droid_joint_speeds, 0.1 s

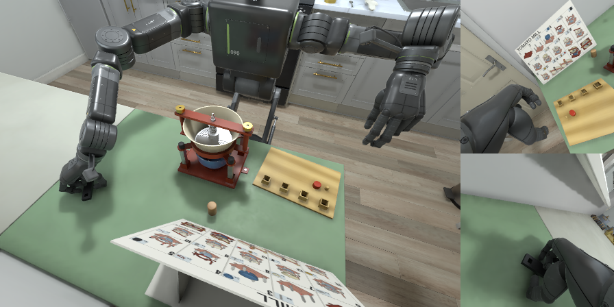R joints 95 26 -107 54 59 -71 94, 698 -305 -4, 0 0 -100, 59 -81 1, 20, tips 17 22 106, 17 71 107, 6 43 74, -10 40 66, -21 39 60. L joints 142 91 -108 121 84 -80 30, 418 403 232, 0 0 -100, -100 1 0, 45, tips 15 -17 125, 24 -77 126, 6 -77 125, -10 -40 66, -21 -39 60. Torso joints 192. Base. Camera 866 191 562, -62 -19 -76, -32 95 3

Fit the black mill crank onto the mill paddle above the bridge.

[0.00, 0.00, 0.00, 0.00, 0.00, 0.00, 0.00, 0.86, 0.001, 0.026, 0.000, 0.001, -0.026, -0.001, 0.000, 0.000, 0.000, 0.000, 0.000, 0.000, 0.000, 0.000, 0.000, 0.00, 0.00, 0.00, 0.00, 0.00, 0.00, 0.00, 0.53, 0.000, 0.000, 0.000, 0.000, 0.000, 0.000, 0.000, 0.000, 0.000, 0.000, 0.000, 0.000, 0.000, 0.000, 0.000, 0.000, 0.000, 0.000, 0.00]
